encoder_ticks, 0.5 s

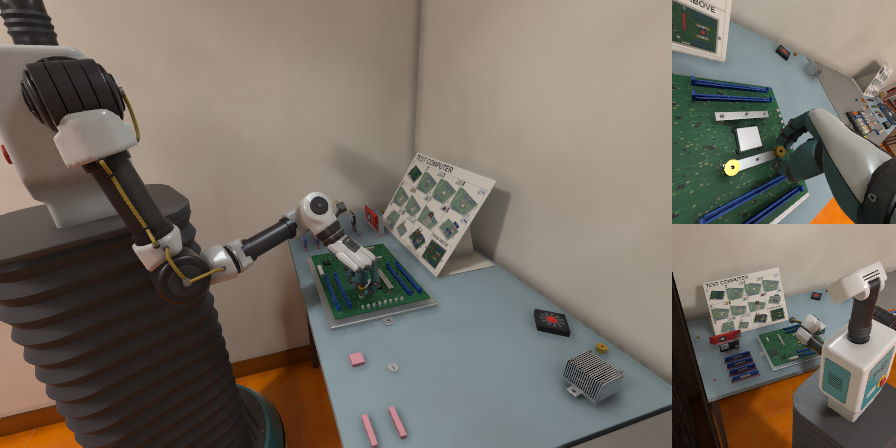R joints 5 7 95 -30 -85 68, 420 -369 57, 1 -3 -100, 36 -93 3, 21, tips 15 29 125, 24 64 125, 6 65 126, -10 41 60, -22 40 54. Torso joints 424. Base. Camera -21 -825 510, 58 71 -41, 76 -65 -6
2107,2122,3127,1710,1077,2819,21,15,29,125,24,64,125,6,65,126,-10,41,60,-22,40,54,424,0,0,2048

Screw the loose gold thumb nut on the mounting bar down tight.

1954,2364,3278,2221,1363,2274,21,15,29,125,24,65,125,6,65,125,-10,40,65,-22,40,58,424,0,0,2048
